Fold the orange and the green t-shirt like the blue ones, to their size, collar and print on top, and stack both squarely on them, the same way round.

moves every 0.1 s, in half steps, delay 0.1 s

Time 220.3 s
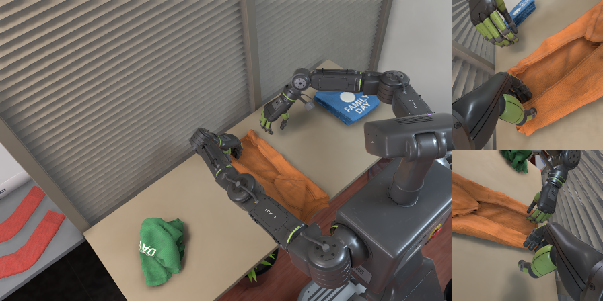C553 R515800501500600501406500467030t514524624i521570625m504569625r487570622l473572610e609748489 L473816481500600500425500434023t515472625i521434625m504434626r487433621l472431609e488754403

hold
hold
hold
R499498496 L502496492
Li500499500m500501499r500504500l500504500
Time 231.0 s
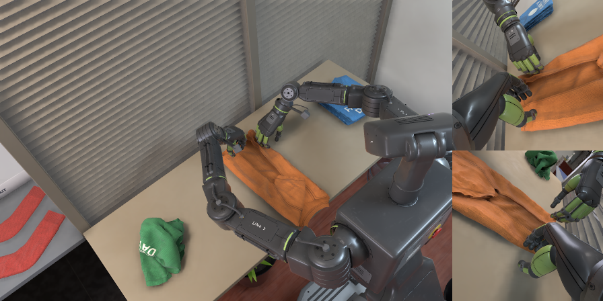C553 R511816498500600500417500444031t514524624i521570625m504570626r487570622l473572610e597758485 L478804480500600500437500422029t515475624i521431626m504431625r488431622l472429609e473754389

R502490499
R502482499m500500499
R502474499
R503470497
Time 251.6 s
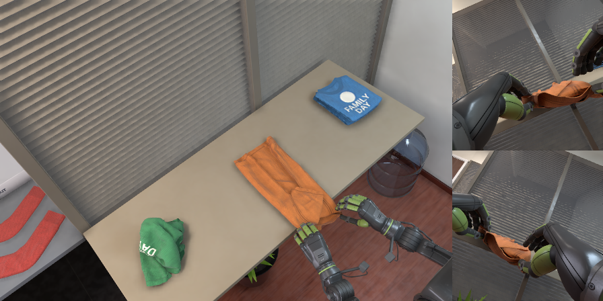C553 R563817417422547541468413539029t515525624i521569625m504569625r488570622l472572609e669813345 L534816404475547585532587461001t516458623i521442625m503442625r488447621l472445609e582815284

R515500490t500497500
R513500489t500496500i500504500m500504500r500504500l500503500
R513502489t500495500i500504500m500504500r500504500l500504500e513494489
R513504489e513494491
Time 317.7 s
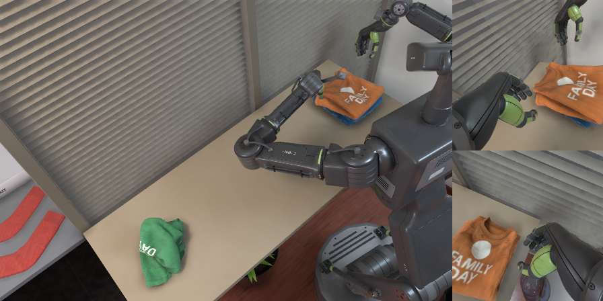C553 R609781572489590458438526574037t515521624i521572625m504573625r487574621l473575609e689755533 L558781523527595514507513401031t515476624i522431626m504430625r487430622l473428609e493753438

L496504501490474483500
L496506501488474482500
L496508499488474482500
L494506498488474482500
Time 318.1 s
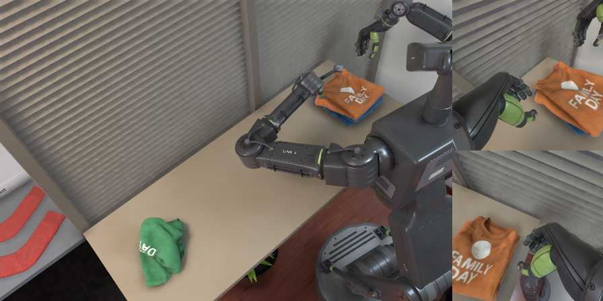C553 R609781572489590458438526574037t515521624i521572625m504573625r487574621l473575609e689755533 L557783524538592512530500405031t515476624i522431626m504430625r487430622l473428609e494754440

L494506498488472484500
L494508498490472485500
L496510499490474483500
L496510501488474482500
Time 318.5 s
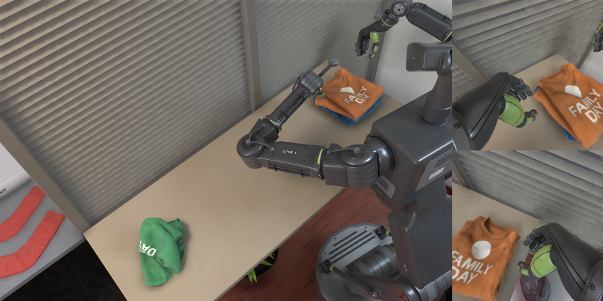C553 R609781572489590458438526574037t515521624i521572625m504573625r487574621l473575609e689755533 L557785524546588513548487413031t515476624i522431626m504430625r487430622l473428609e495756441

L496508501488474482500
L496510499488474482500
L497510497490474485500
L496510499490474485500
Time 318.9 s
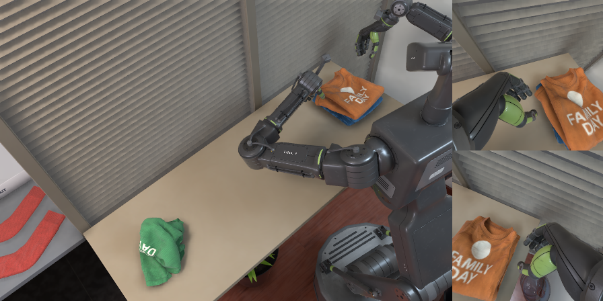C553 R609781572489590458438526574037t515521624i521572625m504573625r487574621l473575609e689755533 L556787525555582515562473426031t515476624i522431626m504430625r487430622l473428609e496758442

L496510499488474482500
L496512499488474482500e505506505
L496512499490472483500
L496512499490472485500
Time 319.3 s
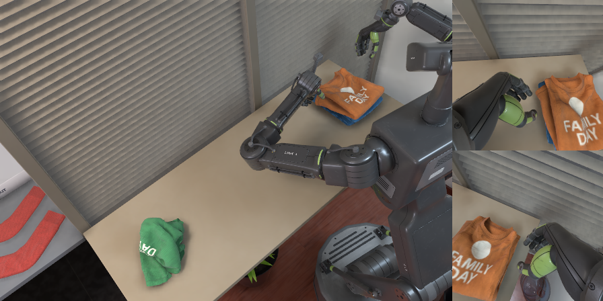C553 R609781572489590458438526574037t515521624i521572625m504573625r487574621l473575609e689755533 L556790526561576520570459442031t515476624i522431626m504430625r487430622l473428609e497760442

L496514499488474484500
L496514499488474482500
L498516499488474482500
L498518499490474483500
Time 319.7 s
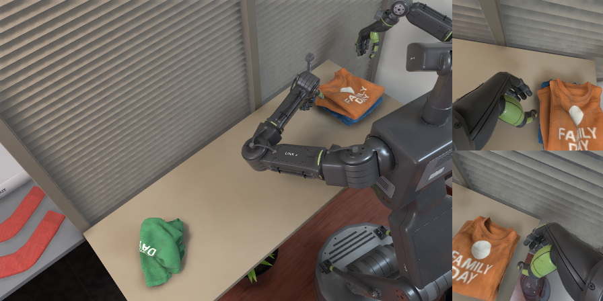C553 R609781572489590458438526574037t515521624i521572625m504573625r487574621l473575609e689755533 L555793526566570527574445462031t515476624i522431626m504430625r487430622l473428609e498763443

L498518501490474483500
L498518501488474484500
L498520499488474484500
L500522500490474483500
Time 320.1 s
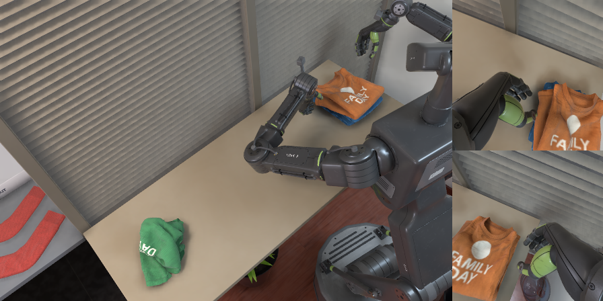C553 R609781572489590458438526574037t515521624i521572625m504573625r487574621l473575609e689755533 L555796527568565534573435479031t515476624i522431626m504430625r487430622l473428609e500767443

L500520500490474483500
L500518500488474482500e508510502
L500518500488474484500e507508504
L502520501490474485500
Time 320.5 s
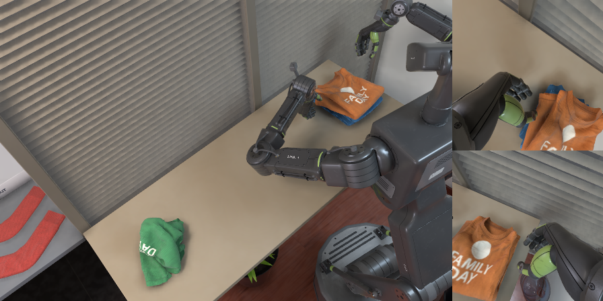C553 R609781572489590458438526574037t515521624i521572625m504573625r487574621l473575609e689755533 L555801528568559543565424501031t515476624i522431626m504430625r487430622l473428609e501770443

L502518501490474483500
L502516501490476485500
L504516501493482490500
L505518504496490493500
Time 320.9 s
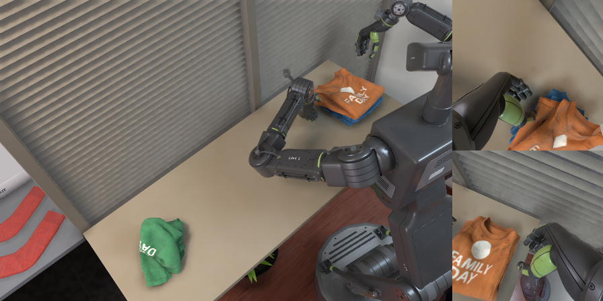C553 R609781572489590458438526574037t515521624i521572625m504573625r487574621l473575609e689755533 L555805529566555551553418520031t515476624i522431626m504430625r487430622l473428609e503773444

L505518505
L507514506
L509512507
L509506507
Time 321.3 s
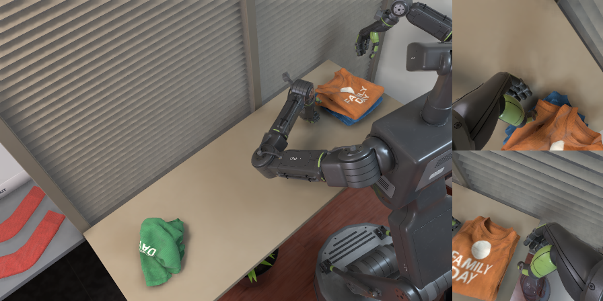C553 R609781572489590458438526574037t515521624i521572625m504573625r487574621l473575609e689755533 L557809531566554553550417524031t515476624i522431626m504430625r487430622l473428609e505776444

L509502507
L510498507
L510498507
L510498507
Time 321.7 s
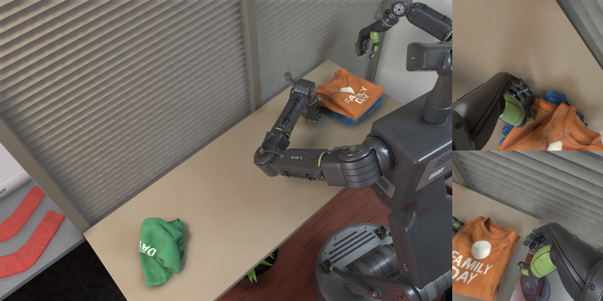C553 R609781572489590458438526574037t515521624i521572625m504573625r487574621l473575609e689755533 L559811533566554553550417524031t515476624i522431626m504430625r487430622l473428609e507776447

L512498508
L510498507
L509498507
L507498504
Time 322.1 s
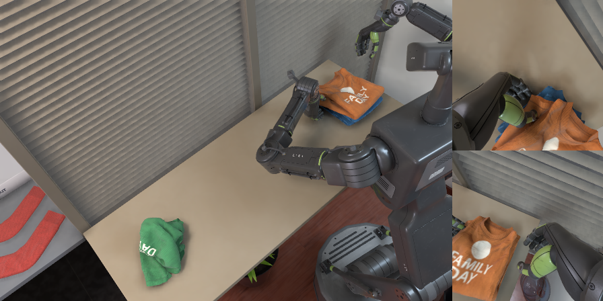C553 R609781572489590458438526574037t515521624i521572625m504573625r487574621l473575609e689755533 L562811535566554553550417524031t515476624i522431626m504430625r487430622l473428609e509776449

L508498502
L504498501
L502498501
hold
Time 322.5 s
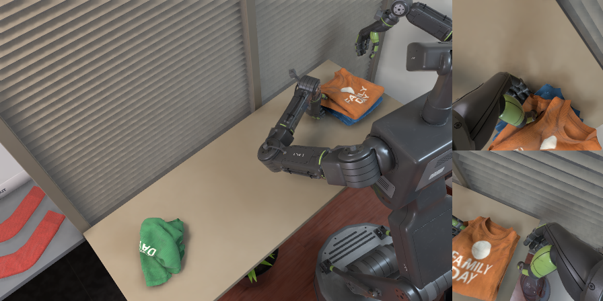C553 R609781572489590458438526574037t515521624i521572625m504573625r487574621l473575609e689755533 L563811537566554553550417524031t515476624i522431626m504430625r487430622l473428609e510777451

hold
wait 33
Lt500497500i499502500m500501500r500506500l500506500
Lt501493499i499504499m500502499
Lt500498500i500502500m500501500r500505500l500505500
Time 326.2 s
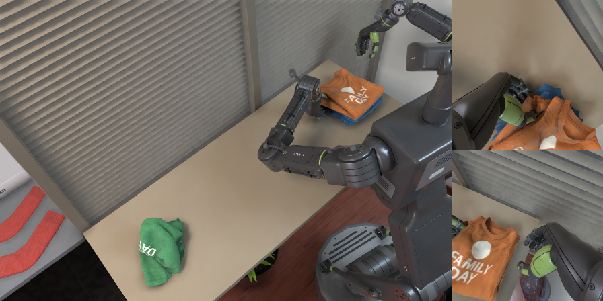C553 R609781572489590458438526574037t515521624i521572625m504573625r487574621l473575609e689755533 L563811537566554553550417524030t515475624i521431626m504430625r487431622l472429609e510777451

Lt501495499i500503500m500502500r500503500l500503500
Lt500501500i500499500m500499500
L499498496t501493498i500504499m500502499
Lt500500501i500501500m500501500r500502500l500501500
Lt500494499i500504499m500502500l500501500
Lt501489497i500506498m500503499l500501500
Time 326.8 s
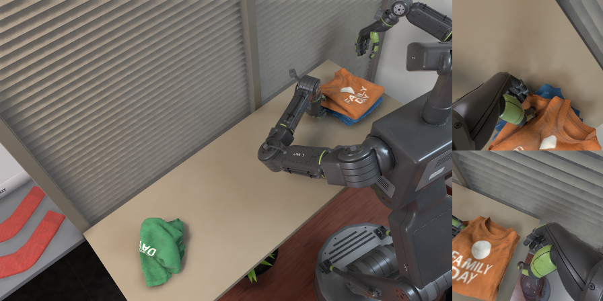C553 R609781572489590458438526574037t515521624i521572625m504573625r487574621l473575609e689755533 L563811537566554553550417524020t516470624i521436625m504433625r487438622l472436609e510777451

Lt500501500i500499500m500499500l500501500
Lt500495499i500501500m500501500
L497500497t501487496i500504499m500503499
Lt502481494i500509498m500505499
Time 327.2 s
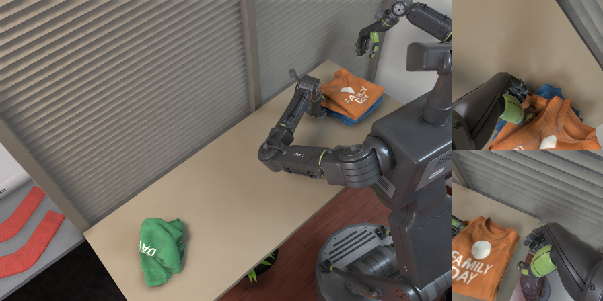C553 R609781572489590458438526574037t515521624i521572625m504573625r487574621l473575609e689755533 L563811537566554553550417523015t516466623i521438624m504434624r487439622l472437609e510777451

Lm500504499r500501500l500501500
Lt501486495r500502500l500502500
L497504497t501492497i499503499m500501500r500502500l500502500
Lt500498499i500501500m500499501r500502500l500502500
Lt500499500i500500501
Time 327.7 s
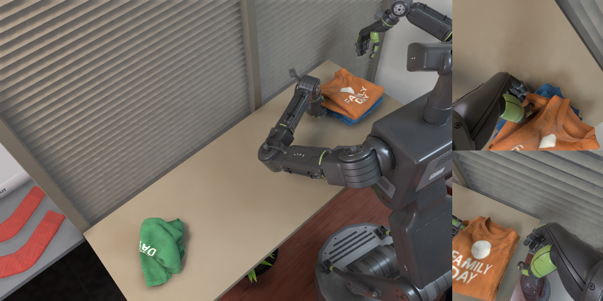C553 R609781572489590458438526574037t515521624i521572625m504573625r487574621l473575609e689755533 L563810537566554553550416523006t516461622i521442624m504439623r487440622l472438609e510776451

L497504495t500498500
Lt501495499i500502499r500501500
Lt501493498i500503499m500501500l500501500
Lt501491498i500503499m500502500r500501500
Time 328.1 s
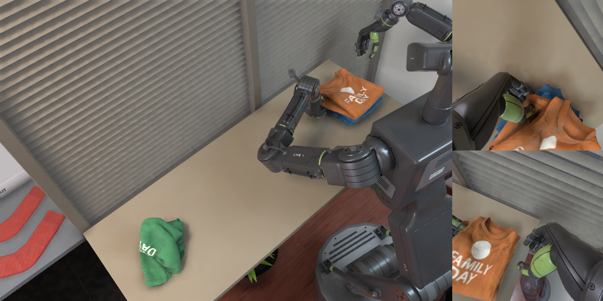C553 R609781572489590458438526574037t515521624i521572625m504573625r487574621l473575609e689755533 L563810536566554553550416523009t515464623i521442624m504438624r487442622l472440609e510777450

Lt501490497i500503499
L499504496t501489497i500504499m500502500r500501500l500501500
Lt501488496i499505498
L499502498500500500500t501487495m500502499r500501500
L499500498502500499500t501485495i499506498m500502499r500501500l500501500
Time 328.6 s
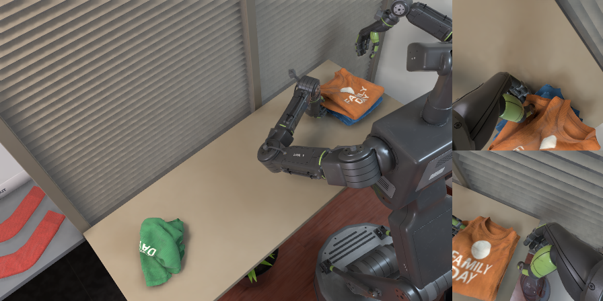C553 R609781572489590458438526574037t515521624i521572625m504573625r487574621l473575609e689755533 L563810536566554553550416523006t515463623i521443624m504440624r487443622l472441609e510777450

L499498496503500497500t502484494i500506498
L499494496506500493500t502484494i500507498
L499494498507500491500t502484494i500508498m500502500r500501500
L499492498507500491500t502485494i500509497
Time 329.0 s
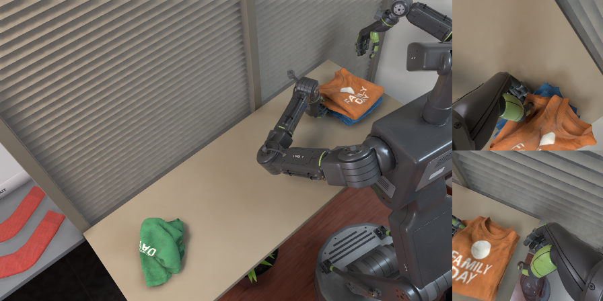C553 R609781572489590458438526574037t515521624i521572625m504573625r487574621l473575609e689755533 L563809536568549554547414520002t515459622i521443625m504442624r487444622l472442609e509777448

L501492498509500490500t502484493i499511496m500503499r500501500l500501500
L502494501509500490500t502483493i499512496m500504499r500501500l500502500
L505494504509500490500t503482492i499513495e498504491
L507494506509500492500t503481492i500514495m501505499r500501500
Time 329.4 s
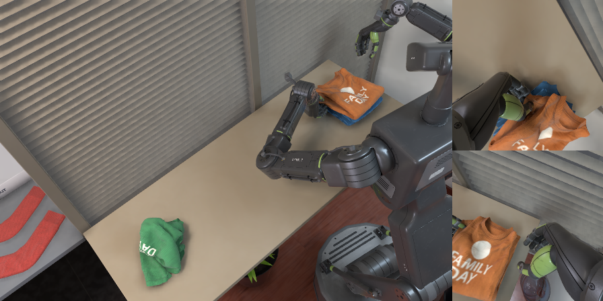C553 R609781572489590458438526574037t515521624i521572625m504573625r487574621l473575609e689755533 L563808537571541557540410515000t515457622i521442625m504442624r487445622l472443609e509779445

L507498506507500491500t503480491i499515494m501505498r500502500l501501500
L507498506507500491500t503479490i499516494m500506498
L509498507t503478489i499517493m500506497l500501500
L509498507
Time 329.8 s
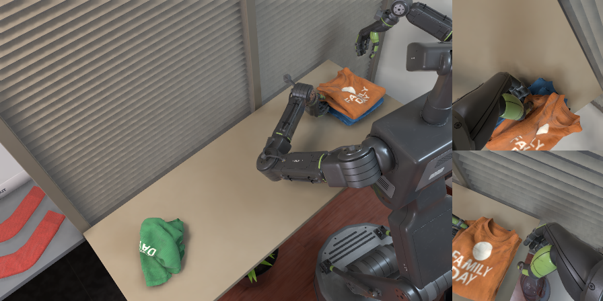C553 R609781572489590458438526574037t515521624i521572625m504573625r487574621l473575609e689755533 L565807539573534559535407511000t515456622i521442625m504443624r487447622l473445609e509781444

L510500507r500501500l500501500
L509500507
L505500504
L504500501
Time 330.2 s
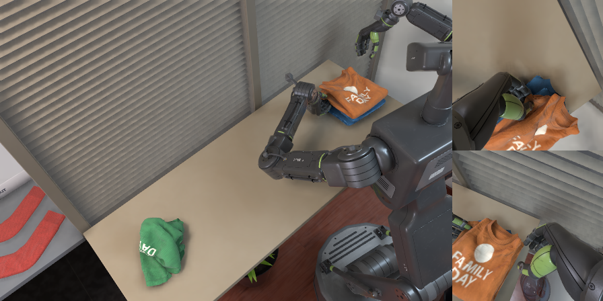C553 R609781572489590458438526574037t515521624i521572625m504573625r487574621l473575609e689755533 L567808541573534559535407511000t516456622i522442625m504444624r487448622l472446609e510781446

Lt501484493i498514495m500504499
Lt502483492
L501498498t502482492i498515495m500504498
Lt502481492m501504498
Lt502480491i499516494m501505498l500501500
Ri500501500 L501498498t503479491r500501500
Lt503479490i500517494
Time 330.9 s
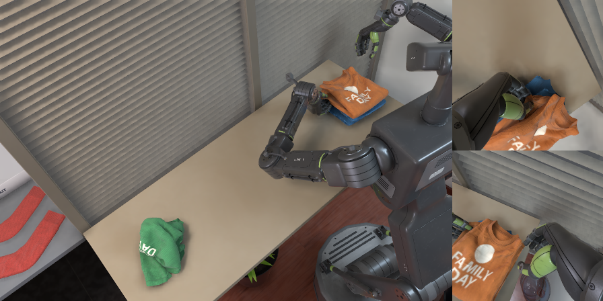C553 R609781572489590458438526574037t515521624i521573625m504573625r487574621l473575609e689755533 L567808541573534559535407511000t515456623i520442626m504444625r487448622l472446609e511781447

R502502499t500497500i500503500m500503500r500503500l500503500 L501496498t503478489i500517493m500506497
R506506500501500502500 L499494498499500502500t503477489i499518493l500501500
R510512501503502503500i500502500 L499492498r500501500
R514518502505502505500t500495500i500505500m500505500r500505500l500505500 L499492496497500503500
R518522503506504508500t500498500i500502500m500502500r500502500l500502500 L499492496t502485494i500514495m500504499
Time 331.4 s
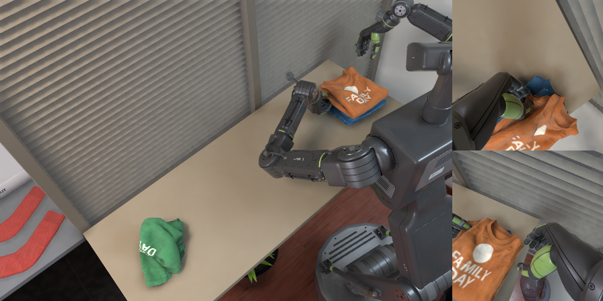C553 R610783573488591459438525574042t515518624i521576625m504576625r487576621l473578609e691756532 L567807541573535559536407511000t515456623i520442626m504444624r487449622l472447609e511781447

R519526505506504508500t500493500i500507500m501507500r500507500l500505500 L499490498497500503500t501491496i501511496m500502499
R518528503506504508500t500498500i500502500m501502500r500502500l500502500 L497490497497500503500
R516530502508504509500t500491500i500509500m500509500r500509500l500509499 L497490497497500503500
R513530499508504509500t500498500i500501500m500502500r500501500l500506500 L497492495
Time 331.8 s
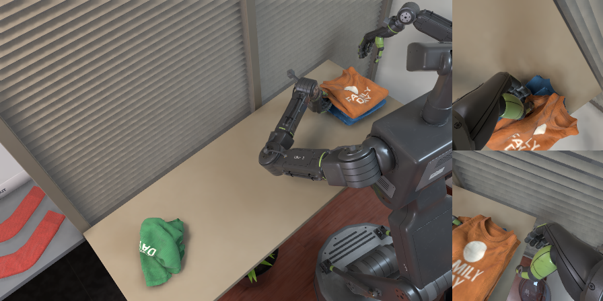C553 R614789574481591464439518577054t515513624i521581625m504581625r487582621l473583609e697758528 L567806541572538558538408513000t516457623i522442626m504444625r487449622l472448609e511779449

R509528498506502508500t500490500i500509500m500509500r500509500l500508499 L499494496499500502500
R505530495506502508500t500498500i500501500m500501500r500501500l500499500
R504530493504502507500t500492500i500508500m500508500r500508500l500505498 L499496498499500502500
R504530493504502507500t500498500i499502500m500502500r500502500l500502499
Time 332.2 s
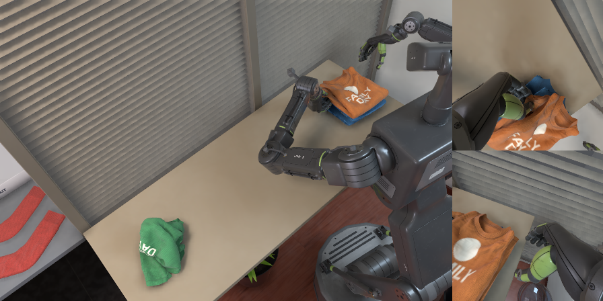C553 R616796575475592469439510579068t515505624i522588626m504589625r487589622l473591609e702761524 L567805541571540558539409514000t516457623i522443626m504444625r487449622l472448609e511778449

R504530495505502505500t500493500i499507500m500507500r500507500l500507497
R502532494505502505500t500498500i500502500m500502500r500502500l499503499
R502530494503502505500t500494500i500506500m500506500r500506500l499506497
R502528494503502505500t500498500i500502500m500503500r500503500
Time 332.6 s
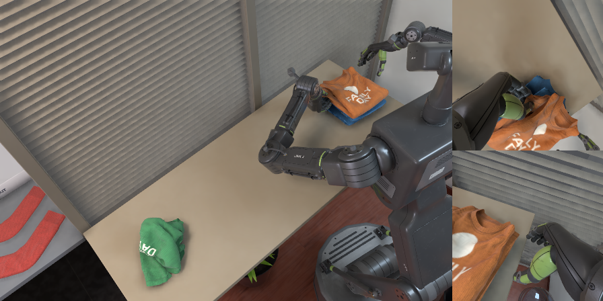C553 R617804574470591472440505580080t515499624i521594626m504594626r487595622l473593608e705763521 L567805541571541557540410515000t516457623i522443626m504444625r487449622l472448609e511778450

R502524494503500505500t500495500i500504500m500505500r500505500l500506497
R502520494503500505500
R501512496i500502500
R499506496i500501500l499504498
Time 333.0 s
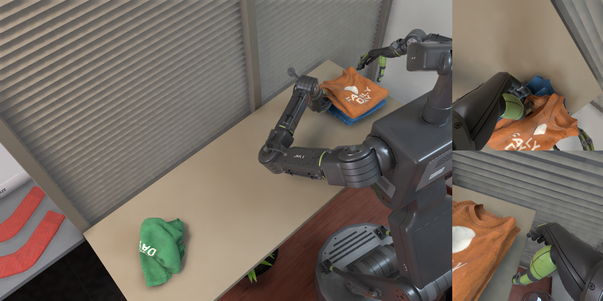C553 R617810574467591474440501580090t515494624i521599626m504599626r487600622l473596606e707765519 L567805541571541557540409515000t516457623i522443626m504444625r487449622l472448609e511778450

R497502497502500501500
R497500495
R496498493e499494504
R494496492
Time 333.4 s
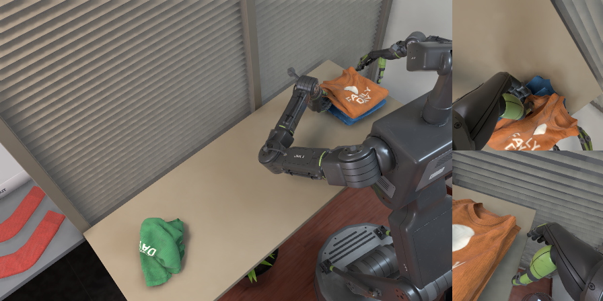C553 R617811574466591475441500580091t515494624i521600626m504600626r487600622l473597606e707765519 L567805541571541557540409515000t516457623i522443626m504444625r487449622l472448609e511778450

R492496491
R489498488
R489498488
R489498488
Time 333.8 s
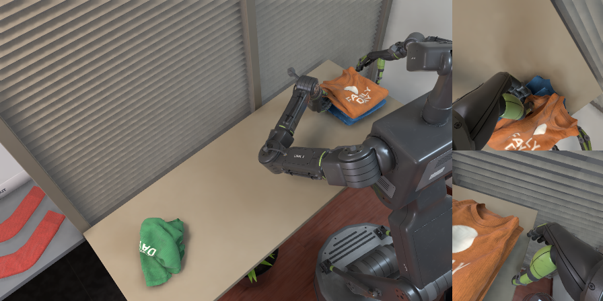C553 R616811573466591475441500580091t515494624i521600626m504600626r487600622l473598606e707764519 L567805541571541557540409515000t516457623i522443626m504444625r487449622l472448609e511778450

R489498488
R487498486
R489498488
R489498488
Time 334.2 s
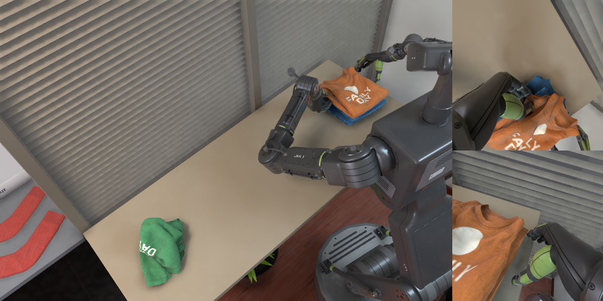C553 R613811570466591475441500580091t515494624i521600626m504600626r487600622l473598606e706765519 L567805541571541557540409515000t516457623i522443626m504444625r487449622l472448609e511778450

R489496488
R487496486
R487498486
R489498488
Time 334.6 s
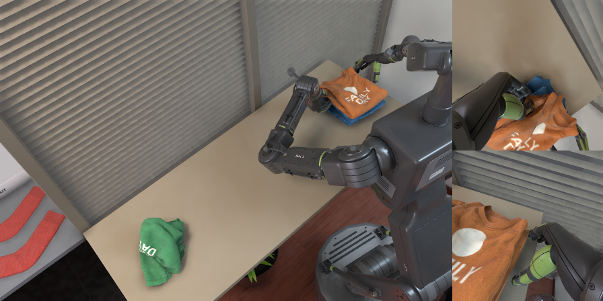C553 R611811569466591475441500580091t515494624i521600626m504600626r487600622l473598606e706766520 L567805541571541557540409515000t516457623i522443626m504444625r487449622l472448609e511778450

R489498488
R489498488i501499499
R489498488
R491498489
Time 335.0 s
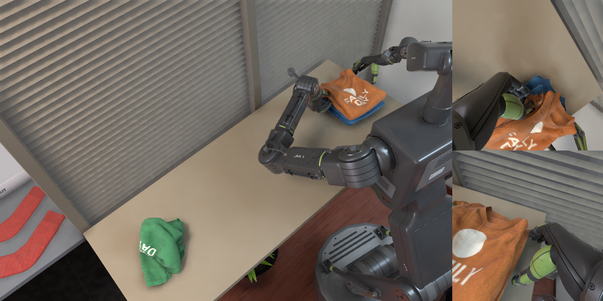C553 R608811567466591475441500581091t515494624i521600625m504600626r487600622l473598606e705767520 L567805541571541557540409515000t516457623i522443626m504444625r487449622l472448609e511778450

R492498491 Lt500490497
R494498492i501500501 Lt500489496
Lt501488496m500503499
Lt501487495i498512496
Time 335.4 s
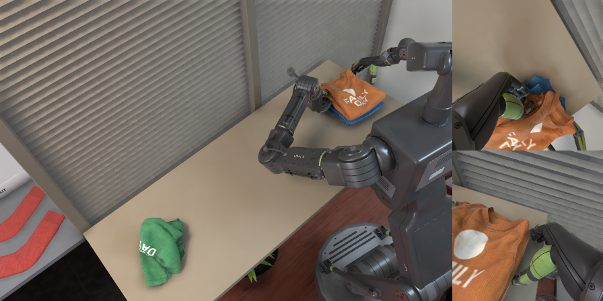C553 R607811566466591475441500581091t515494624i520601624m504600626r487600622l473598606e704767520 L566805541571541557540410515000t516457623i522443626m504444624r487449622l472448609e511778450

Ri501498501 Lt501486495
Ri501497501 Lt501486494
Lt501485494i499513495m501503499
Lm501504499
Ri502497501 Lt502484493i499514495
Ri502496501 L501496498t502486494i500513495m500503498
Lt501494497i500508497m500501499r500497500l500497500
L502494499t500505500i500501498m500497500r500493500l500493500
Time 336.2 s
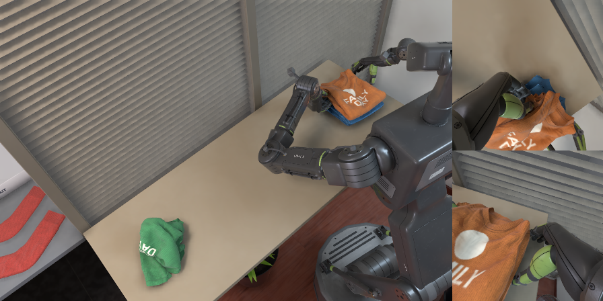C553 R607811565466591475441500581092t515494624i521601625m504600626r487600622l473598606e704767520 L567805541571541557540410515000t515457623i521442626m504445625r487449622l472448609e511778450

L502494499t499508501i499499499m500497500l499493500
L502494499t499511502i500495500m500494501r500492500l500492500
Ri501498500 L502494499t500509501m500494501r500494500
L501494498t500506500i500495500m500492501r500494500l501494500
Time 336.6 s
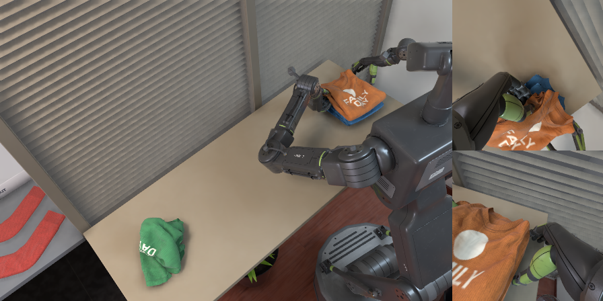C553 R607811565466591475441500581091t515494624i521600626m504600626r487600622l473598606e704767520 L567804541571541557540410515008t515464624i521441625m504442625r487442622l472440609e511778450

Lm500492501
Lt500501500
L499500498
L497500495t500501500m499494501r500499500l500499500
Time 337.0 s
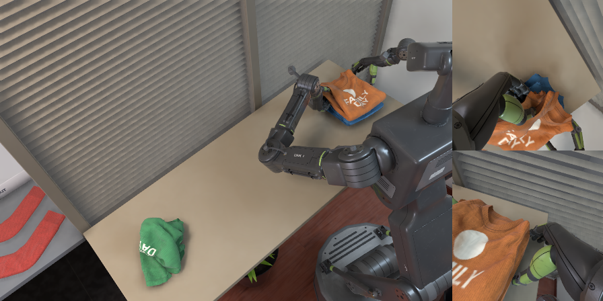C553 R607811565466591475441500581091t515494624i521599625m504600626r487600622l473598606e704767520 L567803541571541557540409515019t515470624i521436625m504436625r487436622l473434609e511777450

R501496498i500500501 L492500491
R502496501 L487502486t500501500i500499500m499494501r500498500l500499500
R506496502 L484500483t500501500
R507496504i500500499 L483498480t500502500i500498500l500499500
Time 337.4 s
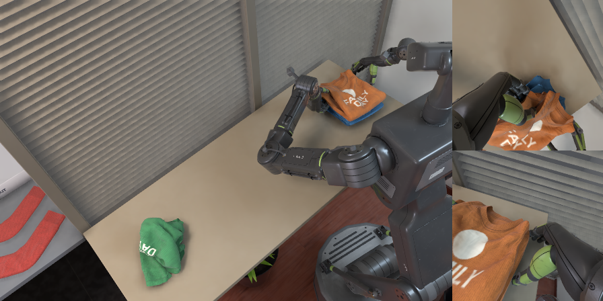C553 R607811566466591475441500580091t515494624i521599626m504600626r487600622l473598606e704767520 L566804540571541557540410515022t515471624i521436625m503433625r487435622l473433609e510778449

R510496507 L485496481499502504500m501502500l500499500
R512496508t500504501i500502500r500495500l500498501 L486496484499504510500m501503500r500499500l500499500
R512494508t500501500i500501500m500499500r500499500l499502499 L487492486499506518500l500499500
R512494508i500499500l499502499 L487488486498508522500i500499500l500499500
